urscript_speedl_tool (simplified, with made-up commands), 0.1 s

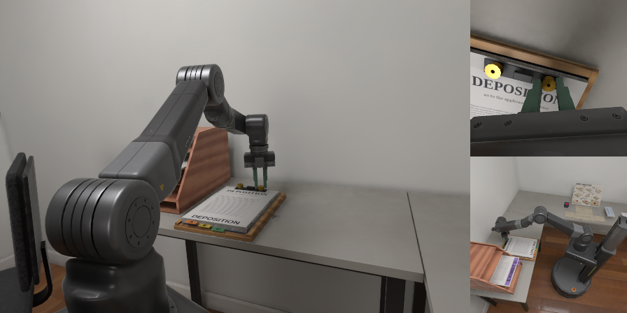R 73 371 1097, 0 100 0, 100 0 -7, 22. Base. Camera 1209, -1 23 97, 100 6 0

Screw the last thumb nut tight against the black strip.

speedl(in_tool([0.000, 0.000, 0.000, 0.00, 0.00, 0.00]), a=5)
rq_move(170)
set_base([0.000, 0.000, 0.00])
